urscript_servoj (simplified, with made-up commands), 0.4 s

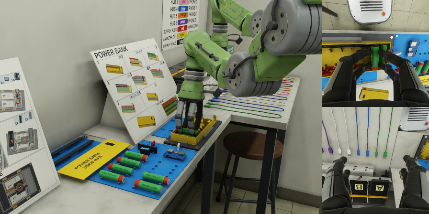R joints 52 -24 86 45 130 135 -12, 327 -514 144, 0 0 -100, 0 100 0, 126, tips 18 -74 147, 18 74 147, -18 74 147, -18 -75 146. L joints -55 2 34 63 118 140 83, 341 -111 35, 1 21 -98, 10 97 21, 13, tips 19 13 146, 18 -15 146, -18 -15 146, -18 14 146. Torso joints 764. Base. Camera 127 829 420, 29 -90 -31, -95 -32 3
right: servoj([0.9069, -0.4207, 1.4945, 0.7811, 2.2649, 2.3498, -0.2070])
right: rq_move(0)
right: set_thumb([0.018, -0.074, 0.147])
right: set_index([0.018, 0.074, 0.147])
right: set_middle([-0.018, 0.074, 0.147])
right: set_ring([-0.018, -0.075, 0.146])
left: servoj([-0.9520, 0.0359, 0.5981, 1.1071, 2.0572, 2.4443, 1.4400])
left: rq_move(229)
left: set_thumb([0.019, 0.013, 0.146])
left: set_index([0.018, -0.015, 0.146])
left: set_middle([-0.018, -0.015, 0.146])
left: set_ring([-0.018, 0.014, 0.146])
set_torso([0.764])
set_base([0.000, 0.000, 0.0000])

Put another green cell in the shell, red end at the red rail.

right: set_ring([-0.018, -0.074, 0.146])
left: servoj([-0.9556, 0.0424, 0.5970, 1.0977, 2.0486, 2.4476, 1.4404])
left: rq_move(231)
left: set_thumb([0.019, 0.014, 0.146])
left: set_index([0.018, -0.016, 0.146])
left: set_middle([-0.018, -0.016, 0.146])
left: set_ring([-0.018, 0.015, 0.146])
